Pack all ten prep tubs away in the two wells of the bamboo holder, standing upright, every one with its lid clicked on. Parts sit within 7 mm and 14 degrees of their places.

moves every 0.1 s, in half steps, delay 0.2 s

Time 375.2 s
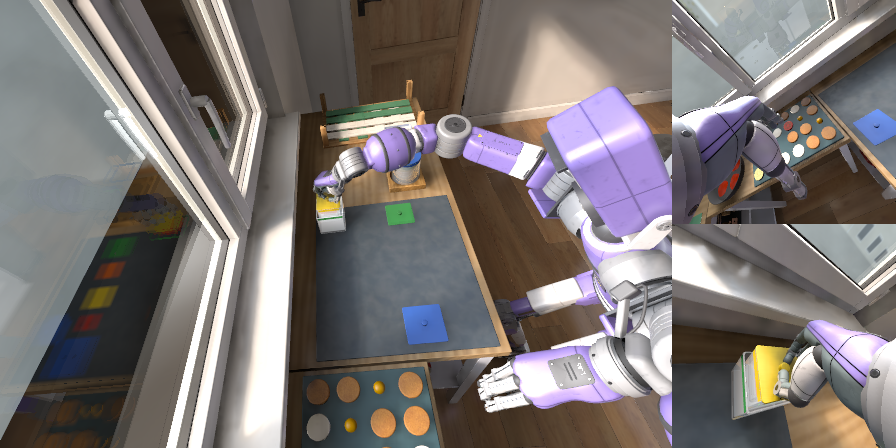C551 R467699437497600503415496552004t518533606i518559608m507545563r490543555e563650443 L555644281500600500600500505096t515512623i521394624m504394625r487393622e611642231

R500540500
R500528500
R500518500
R500506500
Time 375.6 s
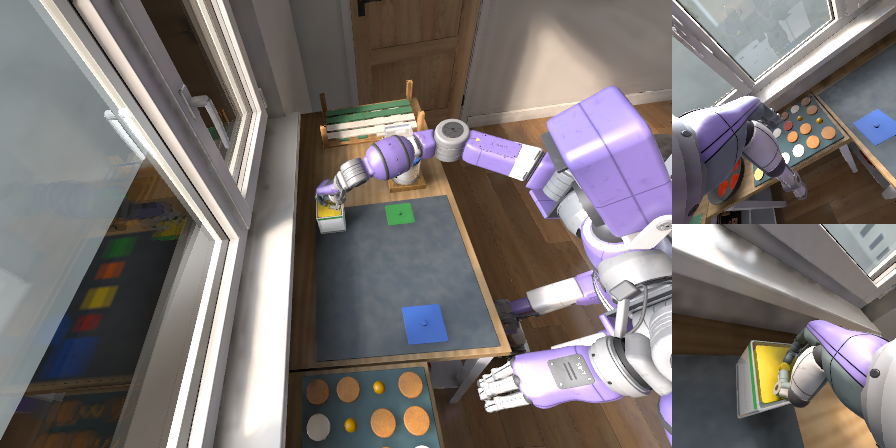C551 R467709437497600502415496552004t518533606i518559608m507545563r490543555e563655443 L555644281500600500600500505096t515512623i521394624m504394625r487393622e611642231

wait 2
Rt500506497i501494497
Rt500502499i501498499
Rt500499500i500501500
R502498500t500498500
R504490501t500497501i499502500
R510482500t500498500
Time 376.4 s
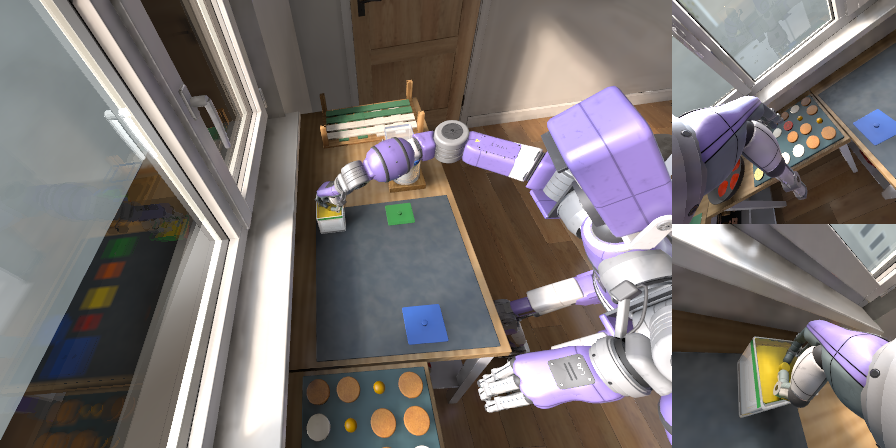C551 R467709437497600502415496552005t518532606i518561608m507545563r490543555e563655443 L555644281500600500600500505096t515512623i521394624m504394625r487393622e611642231

R526474501
R546472503500502500500
R573480504500504500500i500501500m500499504r500499503
R595492506498504500500m500500506r500497506
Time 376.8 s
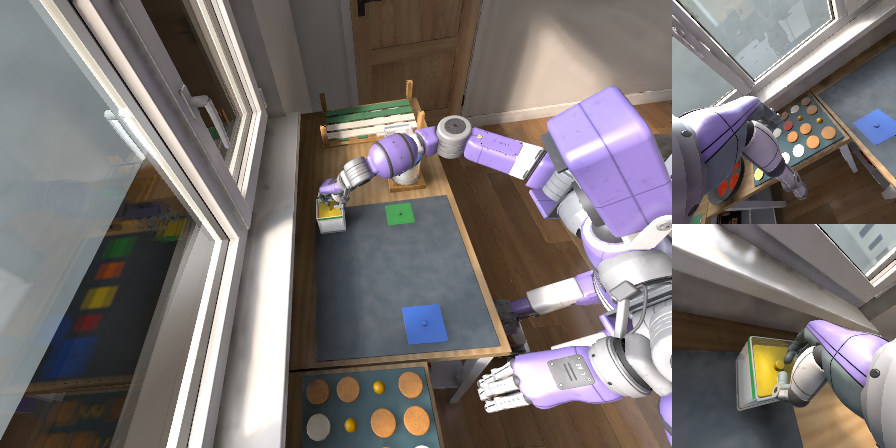C551 R471705437497600503415496552008t518531606i518562608m507545563r490543555e565653446 L555644280500600500600500505096t515512623i521394624m504394625r487393622e611642231

R613510507498504498500m500500506r500498508
R623524507498506498500m500500506r500499506
R627532506500506498500m500499505r500500504e582512562
R627536506500506498500e583518554
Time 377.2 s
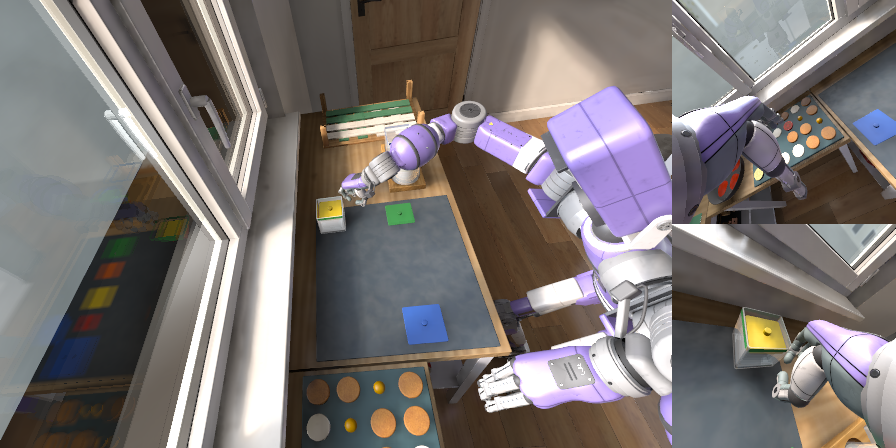C551 R495706438496600502417496556008t518530606i518563608m507544570r490541563e582653463 L555644281500600500600500505096t515512623i521394624m504394625r487393622e611642231

R615538505498506498500r500500502e577520545
R603540505498506498500m500500501e569522533
R579532503
R558528503
